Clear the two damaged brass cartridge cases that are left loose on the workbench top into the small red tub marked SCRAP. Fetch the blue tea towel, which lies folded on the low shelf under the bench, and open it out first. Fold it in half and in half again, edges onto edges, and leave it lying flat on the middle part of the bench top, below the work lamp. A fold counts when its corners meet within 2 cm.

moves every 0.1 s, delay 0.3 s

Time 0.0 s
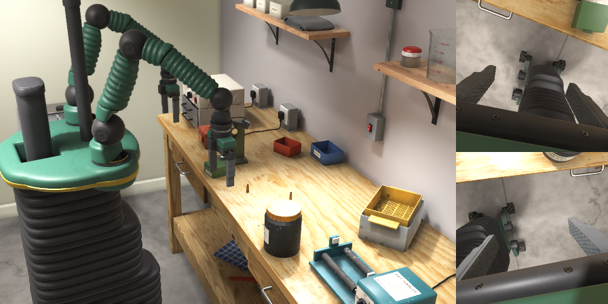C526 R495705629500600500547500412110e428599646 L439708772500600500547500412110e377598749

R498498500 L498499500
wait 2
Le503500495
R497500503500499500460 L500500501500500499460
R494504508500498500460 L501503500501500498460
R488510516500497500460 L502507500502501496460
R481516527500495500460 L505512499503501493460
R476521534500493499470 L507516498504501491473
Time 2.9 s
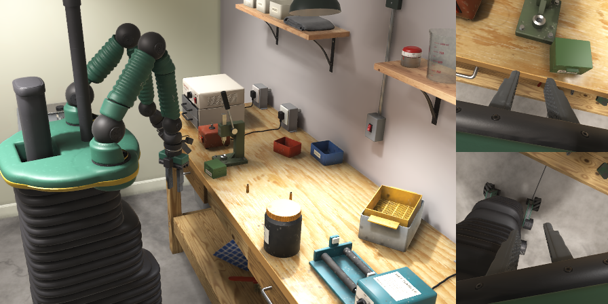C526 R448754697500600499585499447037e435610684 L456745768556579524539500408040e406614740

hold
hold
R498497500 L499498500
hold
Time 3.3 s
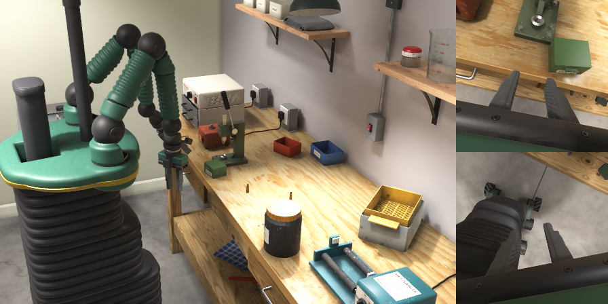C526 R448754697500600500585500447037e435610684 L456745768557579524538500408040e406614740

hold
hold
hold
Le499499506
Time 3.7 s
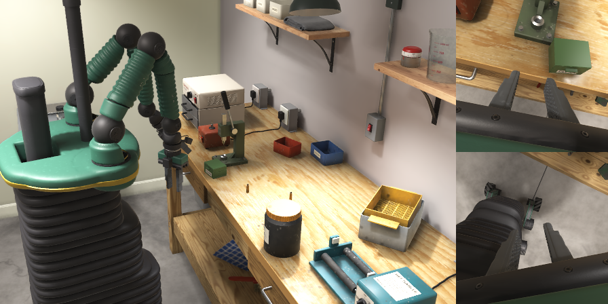C526 R448754697500600500585500447037e435609683 L456744768557579524538500408040e406614740

Le498499512
hold
Le499499508
hold
hold
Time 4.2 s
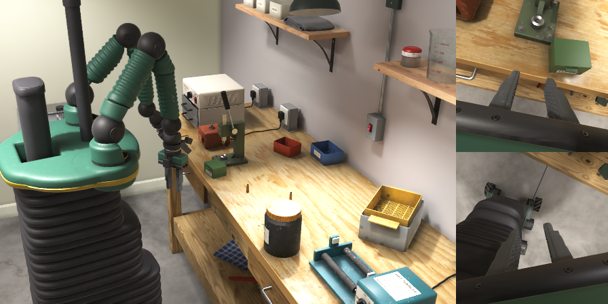C526 R448754697500600500585500447037e435609683 L456744768557579524538500408040e405614743

hold
B502495498
B507485495
B513472492
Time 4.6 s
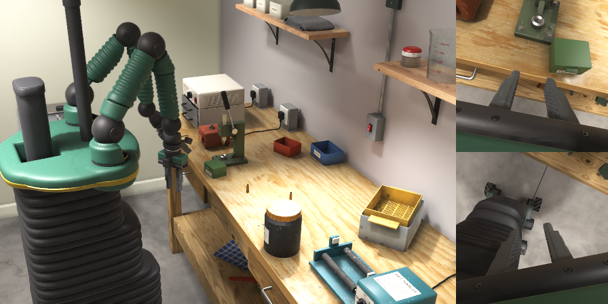C526 R448754697500600500585500447037e435609683 L456744768557579524538500408040e405613744

B517462489
B521453487
B524447485
B525444483
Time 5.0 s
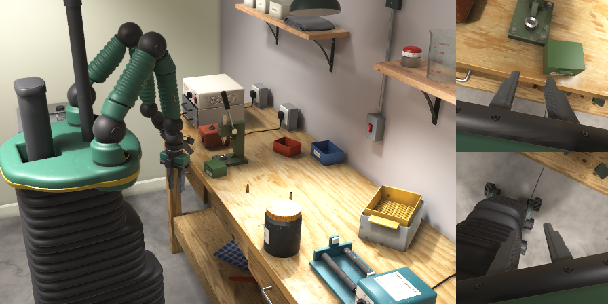C526 R454753692501600499584499446037e445609674 L463744763558579522537499407040e416614736

B525444483
B525446483
B523450484
B520456487
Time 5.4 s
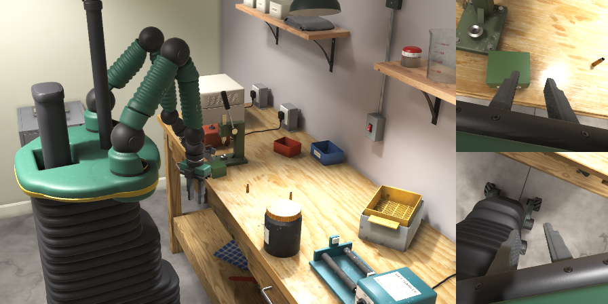C526 R476754669500600500581500441037e465609654 L488744739558579520532500405040e439614716

B516465490
B512475492
B506487495
hold
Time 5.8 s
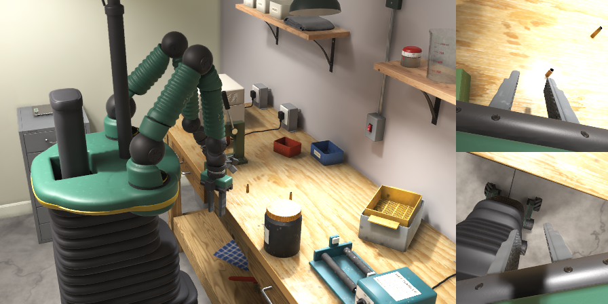C526 R493754650500600500579500438037e480609637 L509744719559579518528501404040e457613701

hold
hold
hold
L502499497500500500500
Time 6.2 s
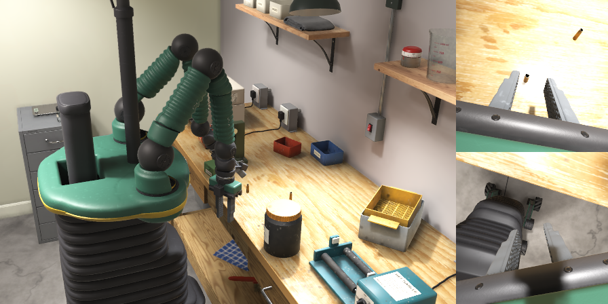C526 R497754645500600500578500437037e481609635 L513744714559579517527501404040e460613699

hold
L500498497
hold
hold
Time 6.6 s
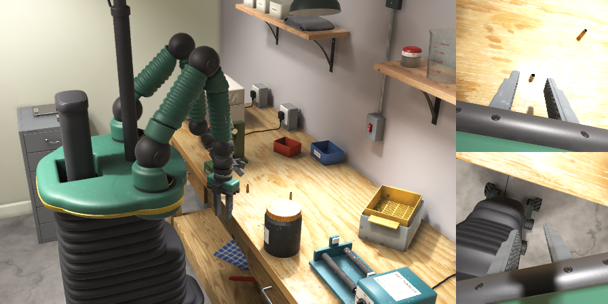C526 R496754646500600500578500437037e482609634 L513744716559579516527500404040e460614698

hold
L500505501
L501512501
L504521501
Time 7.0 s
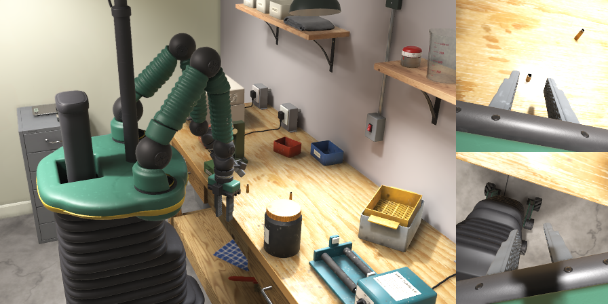C526 R497754646500600500578500437037e482609634 L513744715559579517527500404040e460613698

L506528502
L507527503
L508522503
L510519503
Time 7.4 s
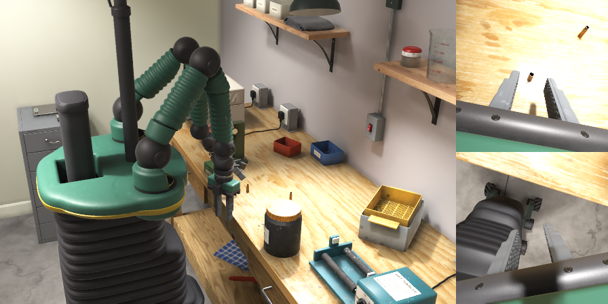C526 R497754646500600500578500437037e482609634 L514751716559579517527500404040e468622699

L511517503
L510513503
L507509502
L504504501
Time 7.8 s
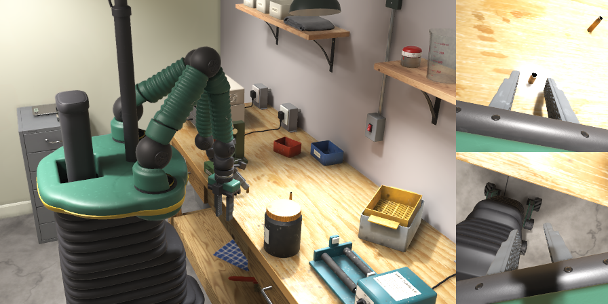C526 R497754646500600500578500437037e482609634 L519762717559579517527500404040e474631700

hold
hold
L498499500500500500494
L499499500
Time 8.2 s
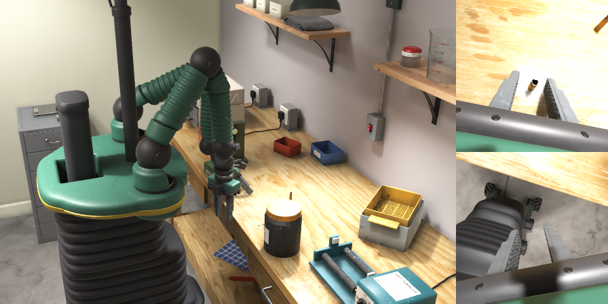C526 R497754646500600500578500437037e482609634 L522766718559579516527500404040e476634700

L499498500500500500494
L499498500500500500494
hold
L499498499500500500494
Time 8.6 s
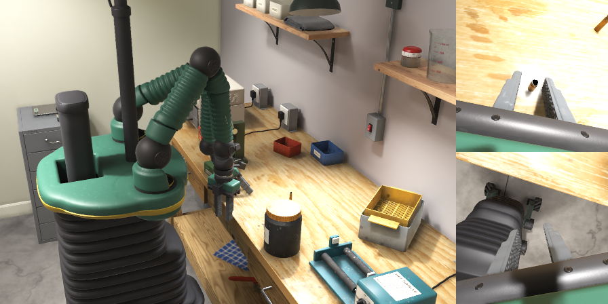C526 R497754646500600500578500437037e482609634 L522766718559579516527500404034e476634701

hold
L499499500500500500494
L499499500
L499499500500500500494
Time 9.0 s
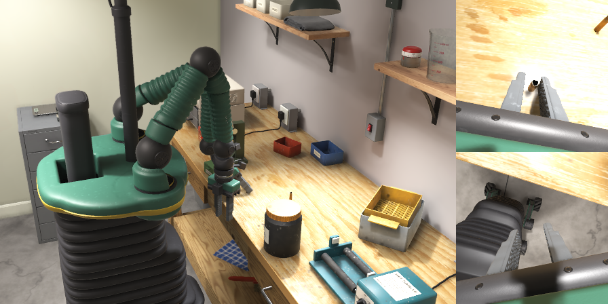C526 R497754646500600500578500437037e482609634 L522765718559579516527500404022e476633700

hold
L499498500500500500497
hold
L499499500500500499497
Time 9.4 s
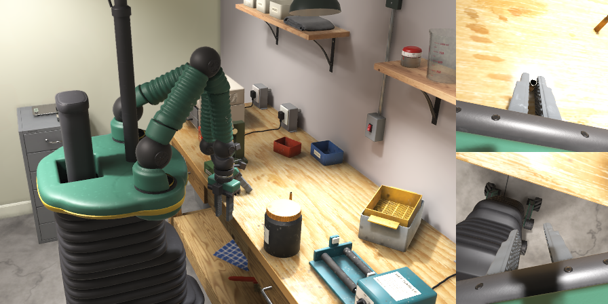C526 R497754646500600500578500437037e482609634 L522765718559579516527500404011e476634701

hold
L499498500500500500497
hold
hold
L499497499
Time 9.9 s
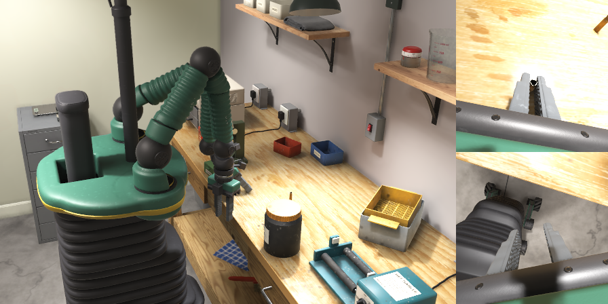C526 R497754646500600500578500437037e482609634 L522765718559579516527500404010e476634701

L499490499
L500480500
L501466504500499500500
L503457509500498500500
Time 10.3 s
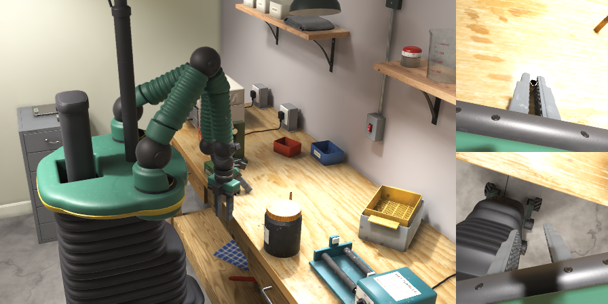C526 R497754646500600500578500437037e482609634 L522765718559579516527500404010e475632700

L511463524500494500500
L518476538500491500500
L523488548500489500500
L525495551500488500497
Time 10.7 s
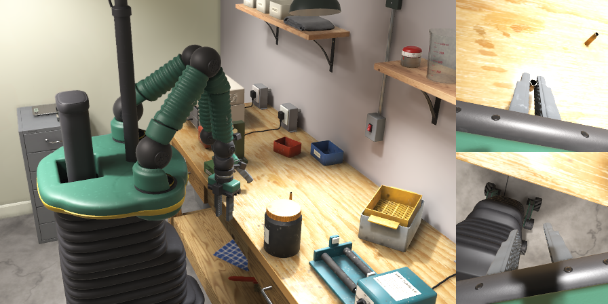C526 R497754646500600500578500437037e482609634 L523751721559579518529500404010e466620702

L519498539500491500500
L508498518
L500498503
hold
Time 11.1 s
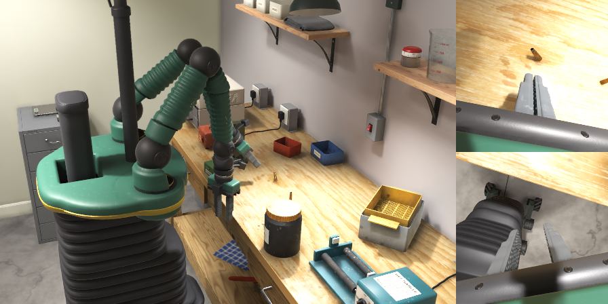C526 R497754646500600500578500437037e482609634 L533746741555579527544500410000e467621708

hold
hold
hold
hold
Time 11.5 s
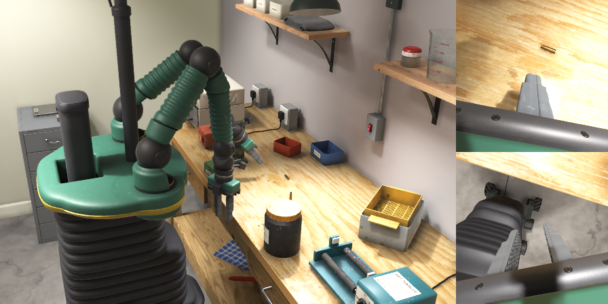C526 R496754646500600500578500437037e482609634 L534746743555579528546500411000e467622708

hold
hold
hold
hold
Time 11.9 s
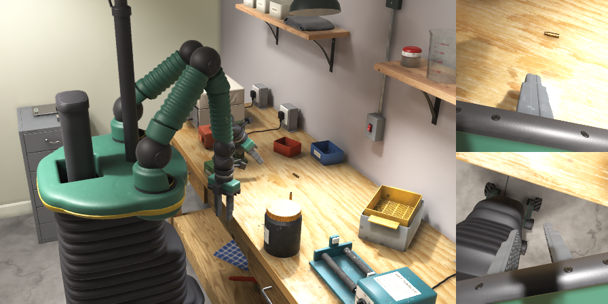C526 R497754646500600500578500437037e482609634 L534747743555579528545500411000e467622708

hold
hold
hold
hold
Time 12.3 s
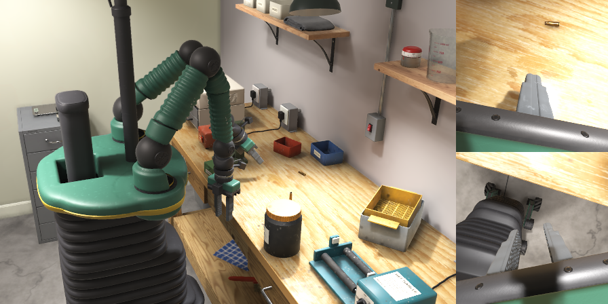C526 R497754646500600500578500437037e482609634 L534746743555579528545500411000e467622708

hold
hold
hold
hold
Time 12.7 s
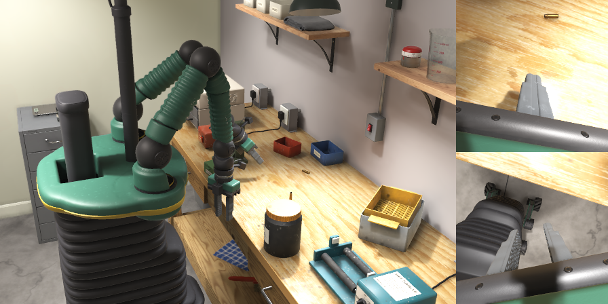C526 R497754646500600500578500437037e482609634 L534746743555579528545500411000e467622708

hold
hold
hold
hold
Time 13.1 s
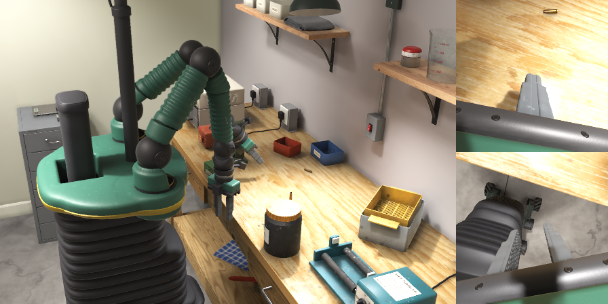C526 R497754646500600500578500437037e482609634 L534746743555579528545500411000e467622708

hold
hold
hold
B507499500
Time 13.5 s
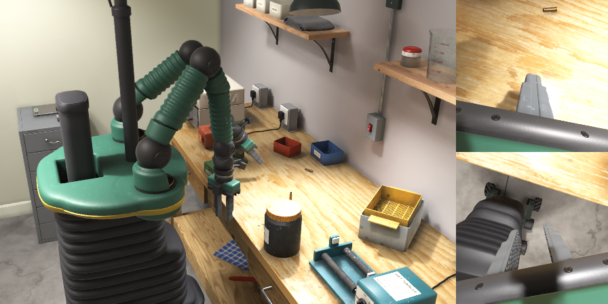C526 R497754646500600500578500437037e482609634 L534746743555579528545500411000e467622708

B522497500
B536495501
B544494501
B543494500
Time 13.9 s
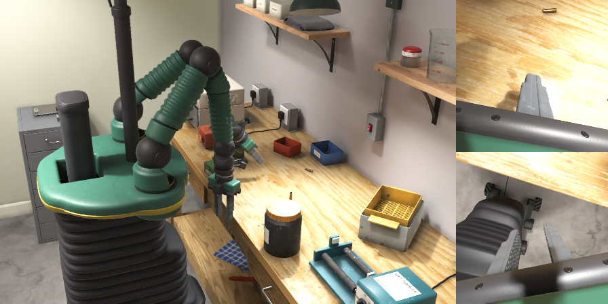C526 R499753647501600500578499437037e486609635 L537745743555579528545500411000e471622709

B534496500
B518498500
hold
hold
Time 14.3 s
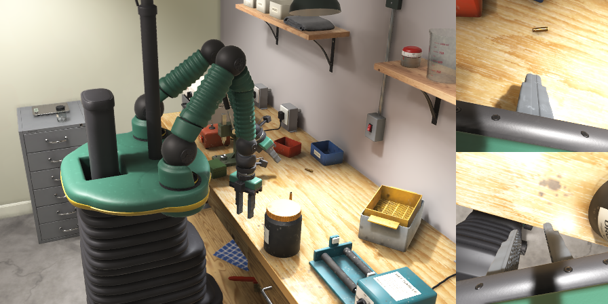C526 R520754652499600500578500437037e503609639 L557748749554580528546500411000e488622713

hold
hold
hold
hold
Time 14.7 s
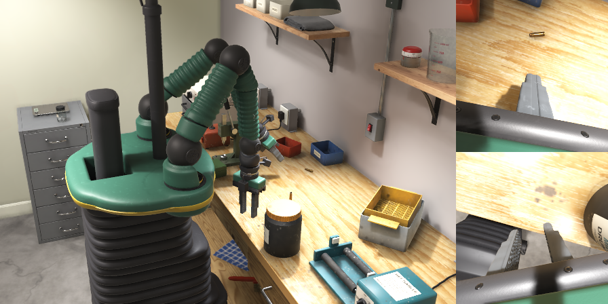C526 R518753651501600500578499437037e504609639 L555746748555579528546500411000e489621713

hold
hold
hold
hold
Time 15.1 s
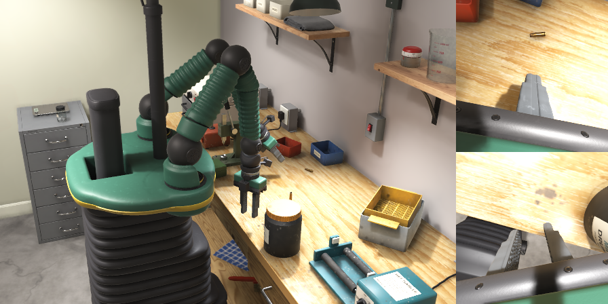C526 R519754651500600500578500437037e504609639 L557747749554579528546500411000e489622713

L506501503499498501540
L513504507498495502540
L523507512497491504540
L532510516496487506539
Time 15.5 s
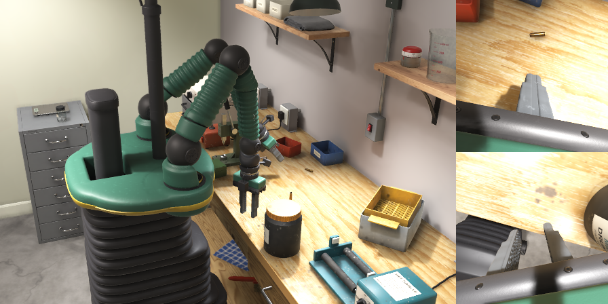C526 R519754651500600500578500437037e504609639 L557747749554579528547499412005e490622713

L537511516495486507500
L539512517494485507500
L538511517495485507500
L536510516495487506500
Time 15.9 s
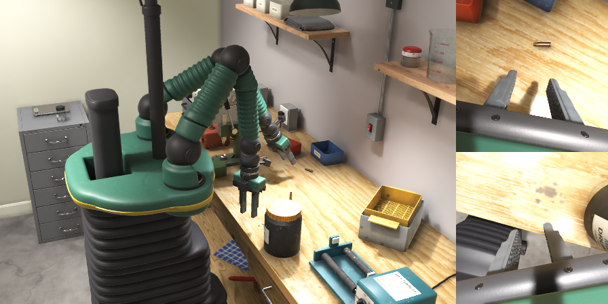C526 R519754651500600500578500437037e504609639 L570751755542585531561499421058e498633708

L527507512496490504500
L516504509498493502500
L507501504
L501499501500499500500
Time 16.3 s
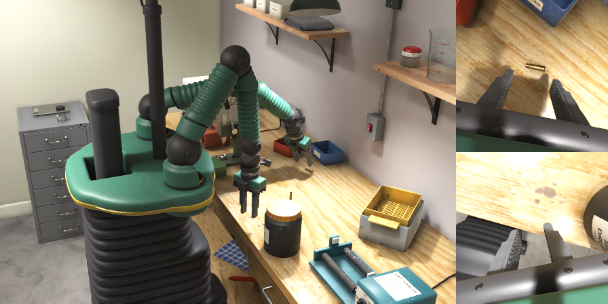C526 R519754651500600500578500437037e504609639 L585756762528591531575500434058e506654709

hold
hold
hold
hold
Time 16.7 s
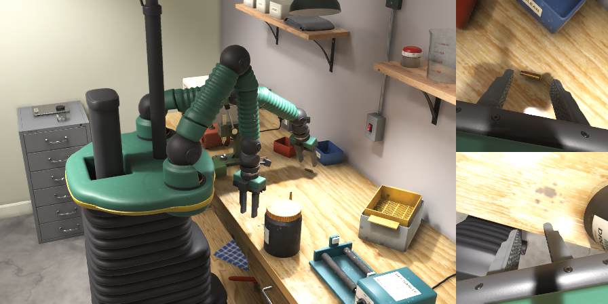C526 R519754651500600500578500437037e504609639 L587757763526591531577500436058e507659710

L501505503
L503511506
L505517508
L506518508500501500500
L504516506
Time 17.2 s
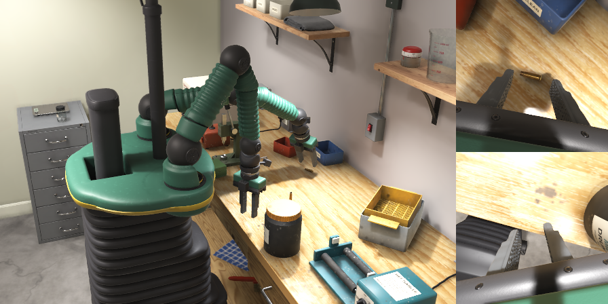C526 R519754651500600500578500437037e504609639 L588759764526591531577500436058e507662712

L501511503
L499505501
hold
hold
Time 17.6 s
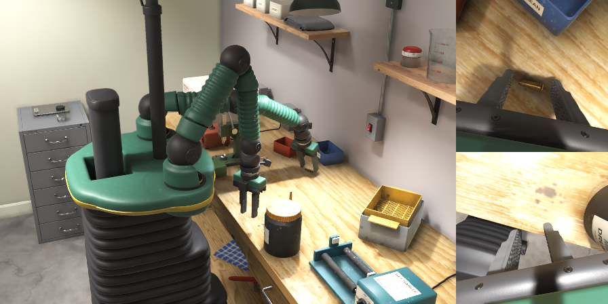C526 R519754651500600500578500437037e504609639 L590767767525592531577501436058e507672716

L498499499500500500494
hold
hold
L498499500500500500494
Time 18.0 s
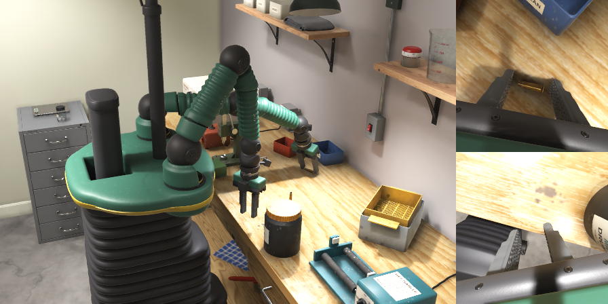C526 R519754651500600500578500437037e504609639 L590767767526591531576500436058e507672716

hold
L499499500500500500494
hold
L499499500500500500494
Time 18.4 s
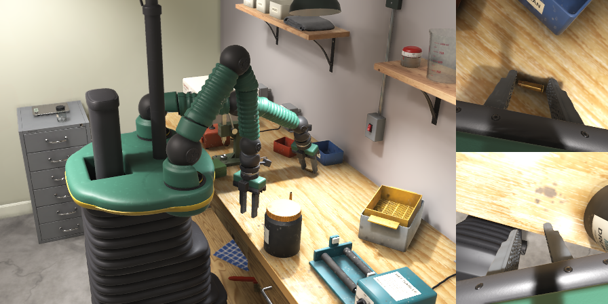C526 R519754651500600500578500437037e504609639 L590767767526591531576500436047e507671716

hold
hold
hold
L499499500500500500494
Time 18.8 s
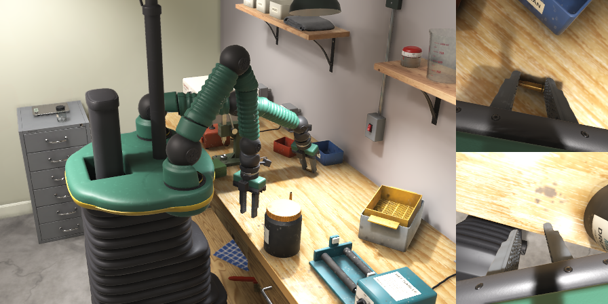C526 R519754651500600500578500437037e504609639 L590767767526592531576500436038e507672716

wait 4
L498498500
L497492499
L496484497
L493470495501500500500
L490459496501500499500
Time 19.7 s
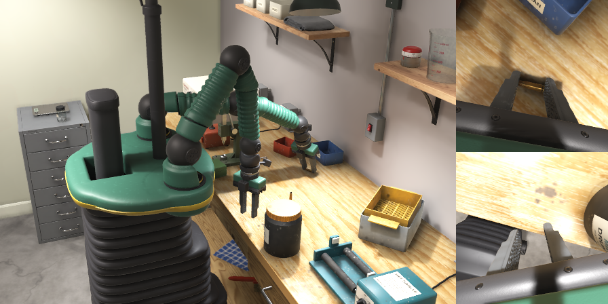C526 R519754651500600500578500437037e504609639 L590767767526592531576500435038e507670716

L488460511503502497500
L486469529505504496500
L486481542506505495500
L487490548506505494500
